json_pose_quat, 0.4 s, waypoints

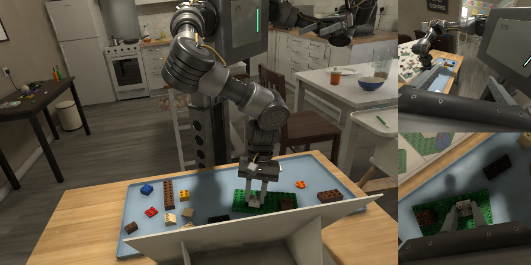R 438 -438 38, 1 -22 -98, -86 -50 10, 31. L 376 53 438, -51 -83 -22, -84 54 -6, 110. Camera 743 -934 568, -64 62 -46, 73 68 -10
{"right": {"position": [0.438, -0.438, 0.038], "rotation": [0.092, 0.865, -0.490, 0.058], "gripper": 0.031}, "left": {"position": [0.376, 0.053, 0.438], "rotation": [0.537, 0.359, -0.693, 0.321], "gripper": 0.110}}

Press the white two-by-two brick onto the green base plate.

{"right": {"position": [0.433, -0.437, 0.035], "gripper": 0.022}}
